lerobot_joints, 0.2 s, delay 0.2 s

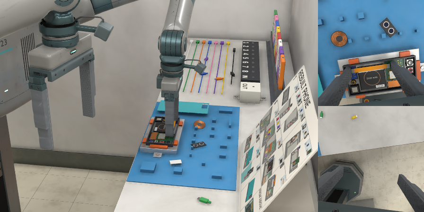R joints 120 54 -93 106 -66 106 -125, 523 -323 314, 0 0 -100, 0 -100 0, 128. L joints 112 46 -125 126 91 -66 92, 485 237 36, 0 0 -100, 28 -96 0, 93. Torso joints 620. Base. Camera 1047 -1011 768, -39 81 -44, 90 43 -1
{"right_j1.pos": 120.4, "right_j2.pos": 54.2, "right_j3.pos": -92.8, "right_j4.pos": 106.2, "right_j5.pos": -66.4, "right_j6.pos": 105.7, "right_j7.pos": -125.1, "right_grip.pos": 100, "left_j1.pos": 111.6, "left_j2.pos": 45.8, "left_j3.pos": -124.8, "left_j4.pos": 126.0, "left_j5.pos": 91.4, "left_j6.pos": -65.9, "left_j7.pos": 91.6, "left_grip.pos": 73, "t1.pos": 619.8, "forward.pos": 0.0, "left.pos": 0.0, "turn_left.pos": 0.0}

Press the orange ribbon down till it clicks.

{"right_j1.pos": 120.4, "right_j2.pos": 54.2, "right_j3.pos": -92.8, "right_j4.pos": 106.2, "right_j5.pos": -66.4, "right_j6.pos": 105.7, "right_j7.pos": -125.1, "right_grip.pos": 100, "left_j1.pos": 112.6, "left_j2.pos": 46.2, "left_j3.pos": -124.2, "left_j4.pos": 126.1, "left_j5.pos": 92.7, "left_j6.pos": -66.8, "left_j7.pos": 91.0, "left_grip.pos": 41, "t1.pos": 619.8, "forward.pos": -0.1, "left.pos": 0.0, "turn_left.pos": 0.0}
